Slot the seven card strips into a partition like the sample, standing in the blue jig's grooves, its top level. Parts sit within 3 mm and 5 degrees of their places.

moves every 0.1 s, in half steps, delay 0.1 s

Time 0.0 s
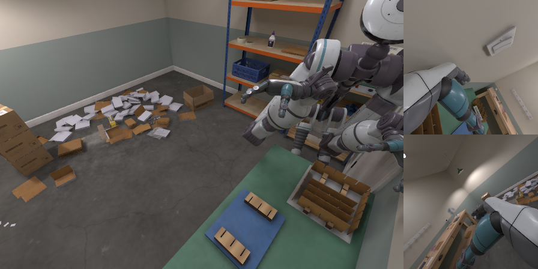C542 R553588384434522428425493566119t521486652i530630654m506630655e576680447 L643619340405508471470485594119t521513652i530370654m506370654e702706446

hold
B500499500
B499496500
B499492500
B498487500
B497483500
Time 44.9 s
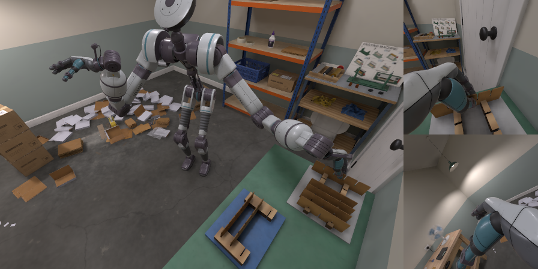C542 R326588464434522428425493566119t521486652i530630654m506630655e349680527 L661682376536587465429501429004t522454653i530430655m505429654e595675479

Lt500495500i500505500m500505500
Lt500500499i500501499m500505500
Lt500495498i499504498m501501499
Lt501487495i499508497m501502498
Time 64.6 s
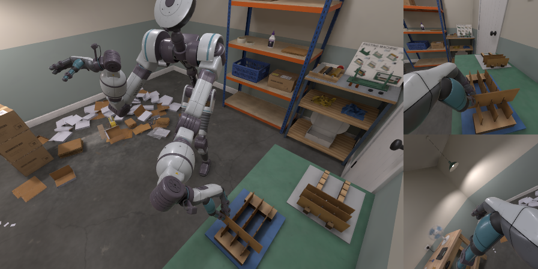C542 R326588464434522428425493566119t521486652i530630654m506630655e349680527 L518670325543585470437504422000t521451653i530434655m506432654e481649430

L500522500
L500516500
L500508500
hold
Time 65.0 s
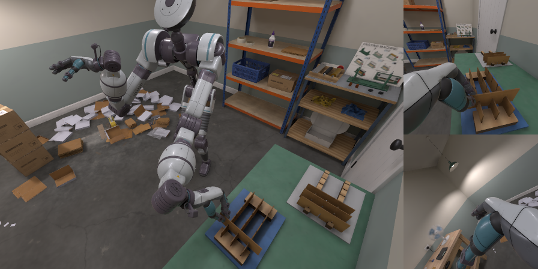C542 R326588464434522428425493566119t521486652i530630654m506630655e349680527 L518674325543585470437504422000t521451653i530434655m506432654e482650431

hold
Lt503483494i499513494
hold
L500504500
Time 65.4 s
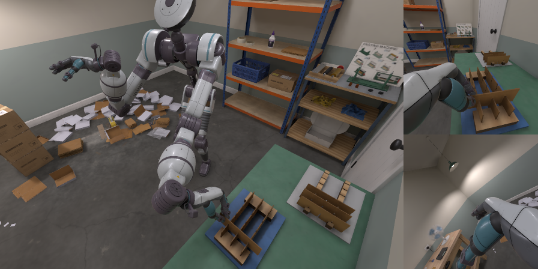C542 R326588464434522428425493566119t521486652i530630654m506630655e349680527 L518674325543585470437504423000t522451653i531434655m506432654e481650431

L500516500
L500528500
L500528500
L500522500
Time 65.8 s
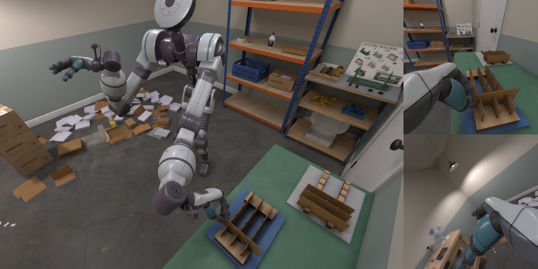C542 R326588464434522428425493566119t521486652i530630654m506630655e349680527 L518678325543585470437504422000t522451653i531434655m506432654e482651431

L500512500
L500506500
hold
hold
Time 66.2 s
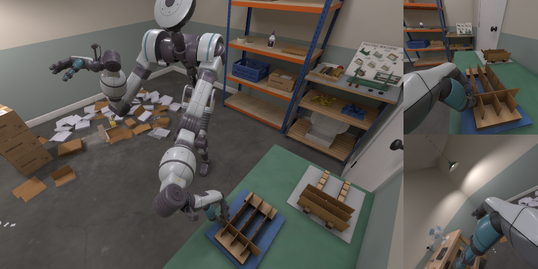C542 R326588465434522428425493566119t521486652i530630654m506630655e349680527 L518680325543585469437504422000t522451653i531434655m506432654e482651432

Lt502487496i499510496m500504498
Lt501496499i499503499m500501500
Lt500501500i500499500m500499500
hold
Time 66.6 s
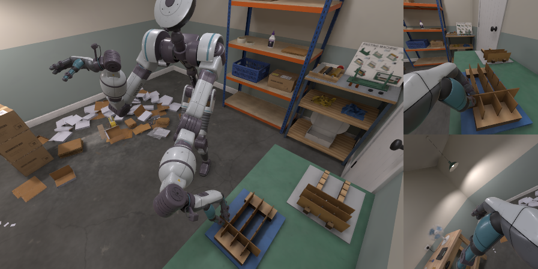C542 R326588465434522428425493566119t521486652i530630654m506630655e349680527 L518680325543585469437504423000t522452653i530433655m506431655e482651432

Lt500501500m500499500
Li500499500m500499500
Lt500503500i500497500m500497500
Lt500507500i500491500m500494500
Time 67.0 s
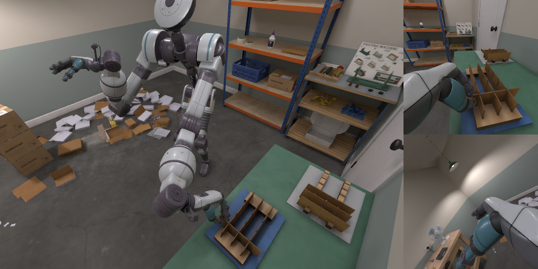C542 R326588464434522428425493566119t521486652i530630654m506630655e349680527 L518680325543585470437504423003t522454653i531431655m506430655e482651432

hold
Lt500504500i499495500
hold
hold
L500498500
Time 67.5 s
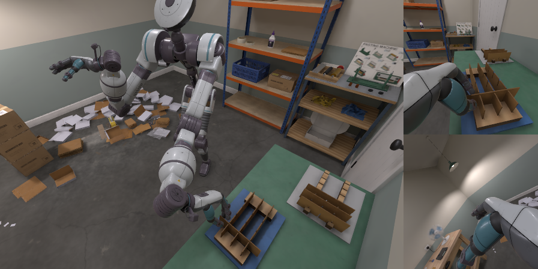C542 R326588464434522428425493566119t521486652i530630654m506630655e349680527 L518680325543585470437504423015t522460653i530424655m506425655e482651432

L500486500t499500500
L502470499
L506442501
L516424505
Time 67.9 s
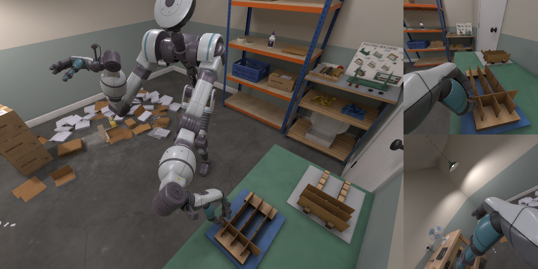C542 R326588464434522428425493566119t521486652i530630654m506630655e349680527 L518676325543585470437504423015t521460653i530424655m506425655e482651431

L550434518e505512504
L584464528501502502500
L605490533501504502500
L611496533
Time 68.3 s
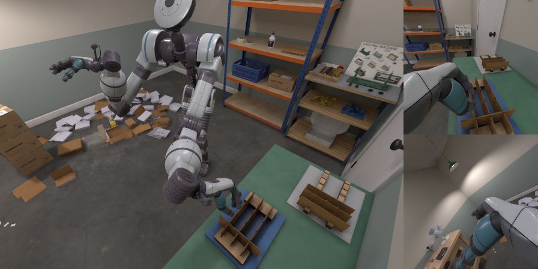C542 R326588464435522428425493566119t521486652i530630654m506630655e349680527 L533664330541586469435503424015t521460653i530424655m506425655e485656433

L612504535500502500500
L609502535
L610502536500502500500
L609502537500504500500
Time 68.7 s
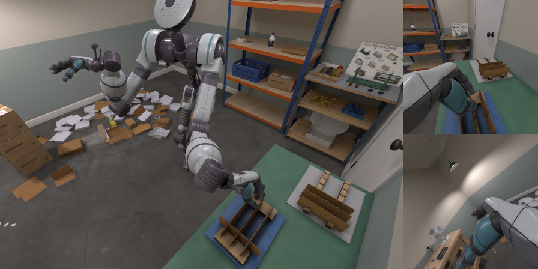C542 R326588464435522428425493566119t521486652i530630654m506630655e349680527 L556665337540586468434502425015t521460653i530424655m506425655e496666436

L609502535
L609502535500502500500
L609502535500502500500
L609504537500502500500
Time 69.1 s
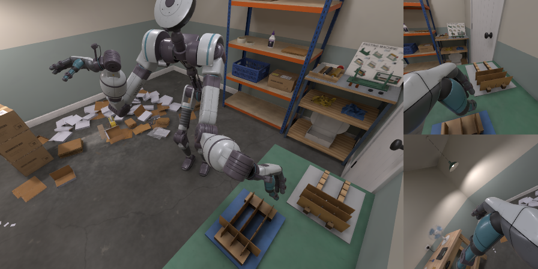C542 R326588464435522428425493566119t521486652i530630654m506630655e349680527 L579665345538586467432502427015t521460653i530424655m506425655e507672439

L607502536498504501500
L607502536
L609500535500502500500
L606504534500502500500e530502501
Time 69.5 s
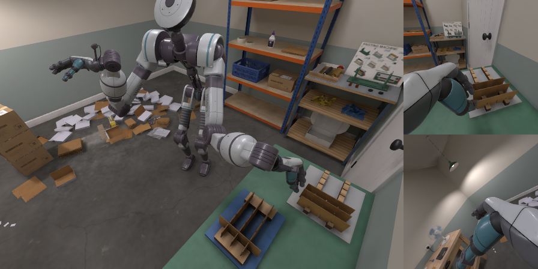C542 R326588464435522428425493566119t521486652i530630654m506630655e349680527 L601666353536587466430501428015t521460653i530424655m506425655e519676442

L599510532500502500500e518500502
L582520527500502500500
L556526519
L529526509
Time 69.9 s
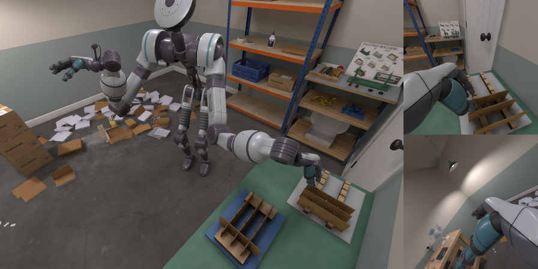C542 R326588464435522428425493566119t521486652i530630654m506630655e349680527 L619669359535587465429500429015t521460653i530424655m506425655e524677443

L510518503
hold
hold
hold
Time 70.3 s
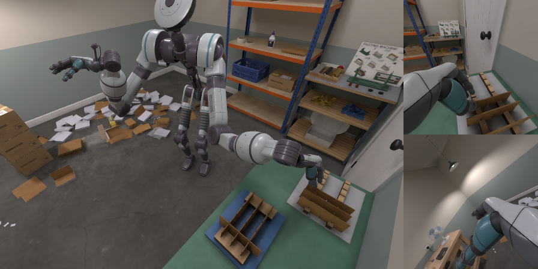C542 R326588464434522428425493566119t521486652i530630654m506630655e349680527 L620671359536587465430501429015t521460653i530424655m506425655e524678444

hold
L500510500
L498520501
L498530501
L500534500498500501500
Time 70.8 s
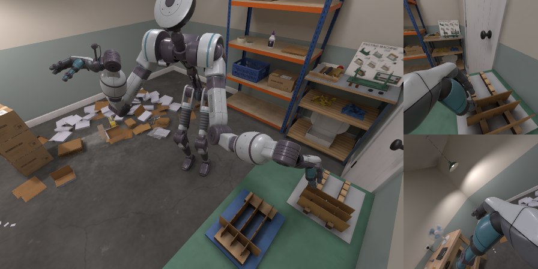C542 R326588464434522428425493566119t521486652i530630654m506630655e349680527 L620674359536587465430501429015t521460653i530424655m506425655e524680445

L500534500
L500526500
hold
L499504498
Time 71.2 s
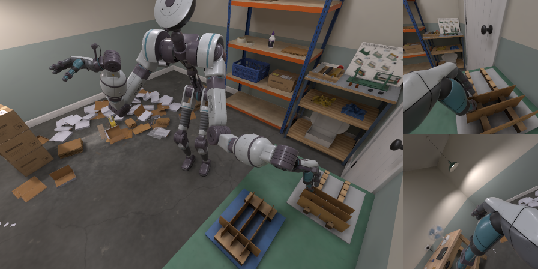C542 R326588464434522428425493566119t521486652i530630654m506630655e349680527 L620680359535587465430500429015t521460653i530424655m506425655e523681447

hold
hold
Lt500498500i500502500m500502500
Lt500495500i500505500m500505500
Li500506500m500505500
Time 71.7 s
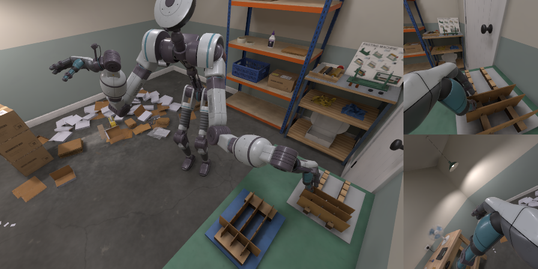C542 R326588464434522428425493566119t521486652i530630654m506630655e349680527 L620680359535587465430500429013t521459653i530425655m506425655e523681446

Lt500495500i500506500m500506500
Lt500496500i500506500m500506500
Lt500496500i500506500m500506500
L500496500t500498500m500501499
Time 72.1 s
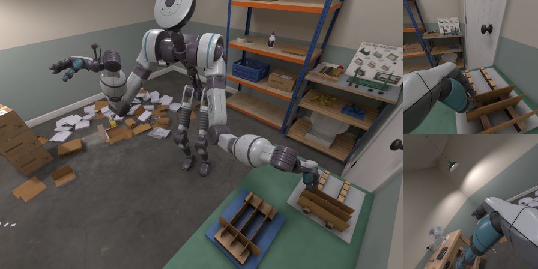C542 R326588464434522428425493566119t521486652i530630654m506630655e349680527 L620680359535587465430500429001t521454653i530432655m506432655e523681446

L500486500t501494498i500504498m500502498
L500470500t502487495i500507496m500504497
L500442500t502482493i499510495m500506497
L497416500
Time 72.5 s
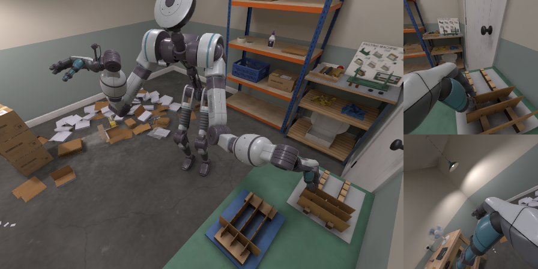C542 R326588464434522428425493566119t521486652i530630654m506630655e349680527 L620676359535587464430500429000t522452653i530434654m506433654e523679444

L486402498i499511496
L468406493t502485495e475458462
L435438485499500498500e439464470
L404476476500498497500e425480488
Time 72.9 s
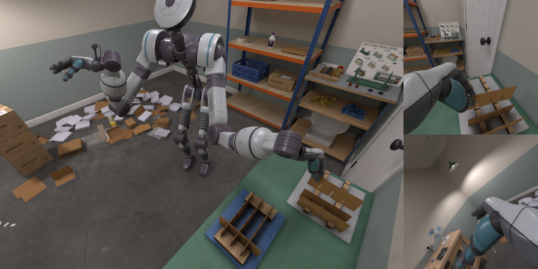C542 R327588465434522428425493566119t521486652i530630654m506630655e349680527 L615657358535586464429499429000t521452652i529434655m506433654e518671437

L388496472e428492500
L388502472500496497500
L391502473499496496500
L388502472
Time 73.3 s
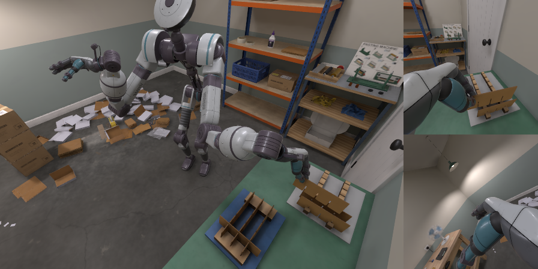C542 R326588464434522428425493566119t521486652i530630654m506630655e349680527 L593655352538585465431501428000t521452653i529434655m506433654e504670438

L388500472499498498500
L388500472499496498500
L390502474500496497500
L390502474500498497500
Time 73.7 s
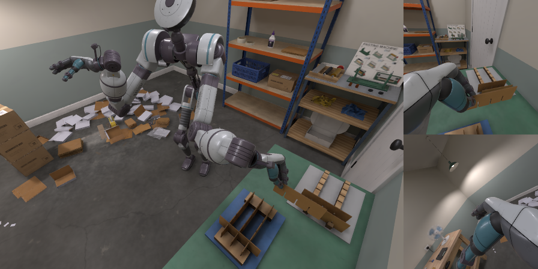C542 R326588464434522428425493566119t521486652i530630654m506630655e349680527 L572655347541584465432502426000t521452653i529434655m506433654e495668438

L390500474499498498500
L388500472499498498500e470482499
L388500472499496498500e486484495
L391502473499496498500e487482492
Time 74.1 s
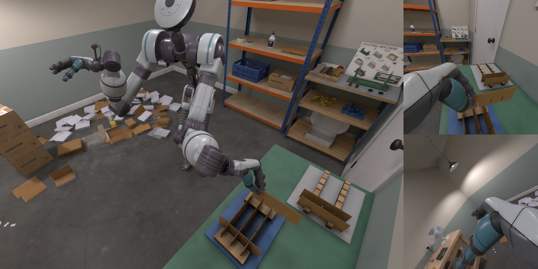C542 R326588464434522428425493566119t521486652i530630654m506630655e349679527 L546655341544583465434503425000t521452653i529434655m506433654e485663438

L398506475e468474493
L408508478500500500500e456468497
L437514484500500500500e466476500
L468520493e487492502
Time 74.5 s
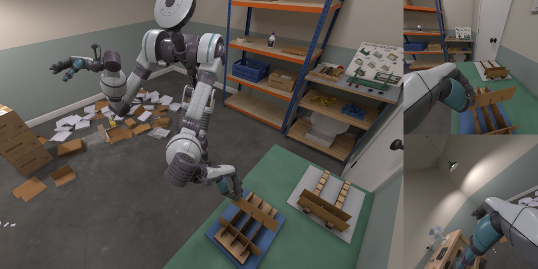C542 R326588464434522428425493566119t521486652i530630654m506630655e349679527 L525656335546582466436504423000t521452653i529434655m506433654e478658437

L493518497e500504503
L500506497
hold
hold
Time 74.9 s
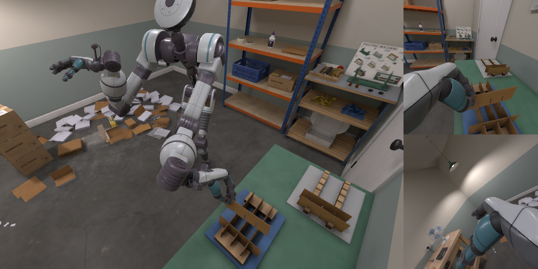C542 R327588464434522428425493566119t521486652i530630654m506630655e349680527 L523659335546582466436504423000t521452653i529434655m506433654e478658438

L498500501
hold
Lt501485495i500512495
L503504500502502499500
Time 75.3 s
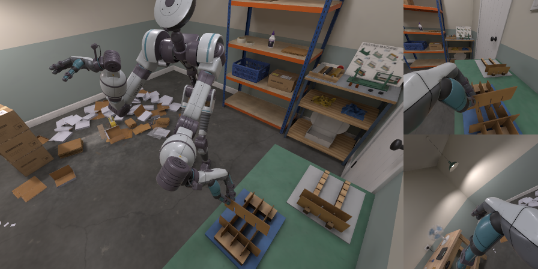C542 R326588464434522428425493566119t521486652i530630654m506630655e349680527 L523659335545582466436504423000t521452653i529434655m506433654e478658438

L503506500504504499500
L501508502504506499500e510512503
L500506500503506500500e512512503
L501510502
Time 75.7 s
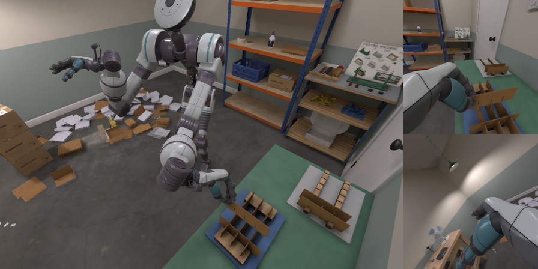C542 R326588464434522428425493566119t521486652i530630654m506630655e349680527 L523660335545583466433506426000t521452653i530434654m506433654e479660438

L500510500
L500512500
L499512498
L502516499
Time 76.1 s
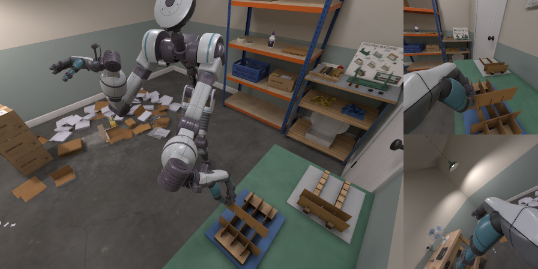C542 R326588464434522428425493566119t521486652i530630654m506630655e349680527 L524662335544583466433506426000t521452653i530434654m506433654e480661439

L503518498501500502500
L506518495504500502500e513502493
L509518491505500504500e517496490
L510520490504500505500e513496491
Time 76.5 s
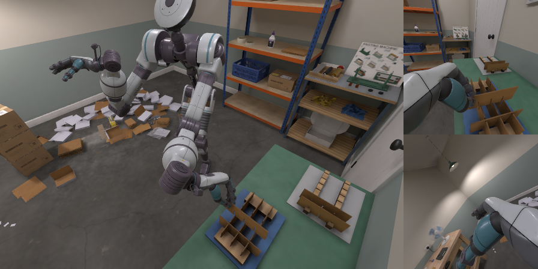C542 R326588464434522428425493566119t521486652i530630654m506630655e349680527 L524666334544584468433506426000t521452653i530434654m506433654e482661438

L507518493504500505500e508496494
L503522498e509504499
L500520497e508508501
L502520499e505508504
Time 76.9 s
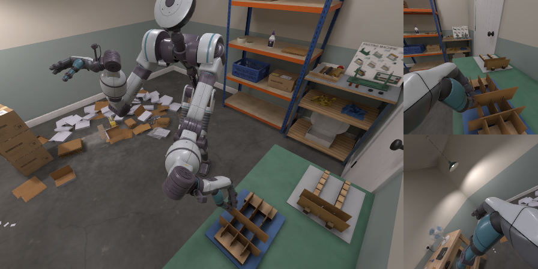C542 R326588464434522428425493566119t521486652i530630654m506630655e349680527 L525670333542586469433506426000t521452653i530434654m506433654e484662437

L500516500
L500508500
hold
hold
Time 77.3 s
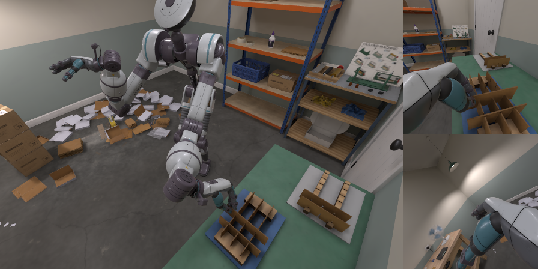C542 R326588464434522428425493566119t521486652i530630654m506630655e349680527 L526673333541586469433506426000t521452653i530434654m506433654e484662438

hold
L500516500
L500528500
L498532501
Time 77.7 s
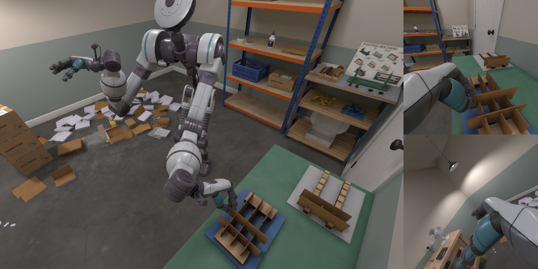C542 R326588464434522428425493566119t521486652i530630654m506630655e349680527 L526675333541586469433506426000t521452653i530434654m506433654e484663438

L500522500
L500512500
L500504500
hold
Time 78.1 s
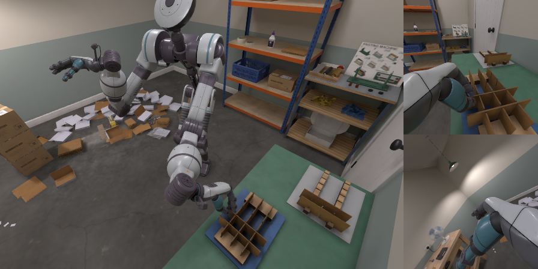C542 R326588464434522428425493566119t521486652i530630654m506630655e349680527 L526679333541586469433506426000t521452653i530434654m506433654e484664439

hold
Lt500488496i499508497m500504499
Lt500496499i500503499m500501500
Lt500501500i500499500m500499500
hold
Lt500501500i500499500
Lt500501500m500499500
Lt500503500i500497500m500497500
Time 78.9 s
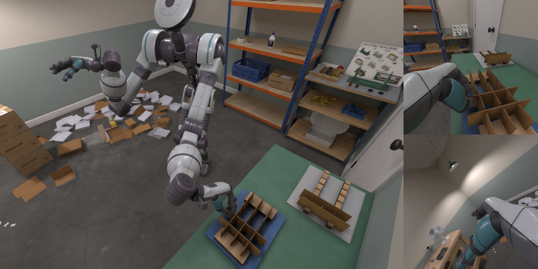C542 R326588464434522428425493566119t521486652i530630654m506630655e349680527 L525679333541586469433506426002t521454653i530432655m505432654e484664439

Lt500507500i500492500m500492500
Lt500506500
Lt500503500
L500498500m500499500
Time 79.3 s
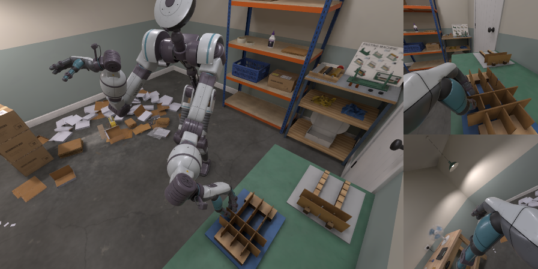C542 R326588464434522428425493566119t521486652i530630654m506630655e349680527 L525679333541586469433506426015t521460653i530425655m505425654e484664439

L500488500
L500472500
L503446500
L512428503e493480487
